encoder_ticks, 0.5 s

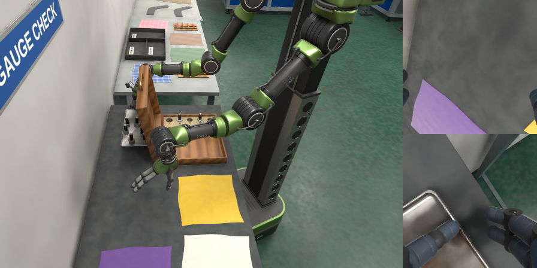R joints 28 18 65 32 -61 95, 593 -461 23, 11 -26 -96, -76 -65 9, 28, tips 0 -20 144, 12 25 146, -12 25 146. L joints 0 37 56 0 -104 0, 727 221 135, 48 0 -88, -88 0 -48, 126, tips 0 75 145, 12 -74 147, -12 -74 147. Torso joints 781. Base. Camera 919 876 1015, -38 -65 -66, -89 45 7
2366,2256,2793,2413,1355,3129,28,0,-20,144,12,25,146,-12,25,146,2048,2468,2687,2048,861,2048,126,0,75,145,12,-74,147,-12,-74,147,781,0,0,2048

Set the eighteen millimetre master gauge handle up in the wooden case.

2376,2261,2781,2415,1354,3118,35,0,-27,146,12,25,147,-12,25,146,2047,2470,2683,2048,862,2049,126,0,75,145,12,-74,147,-12,-74,147,781,0,0,2048
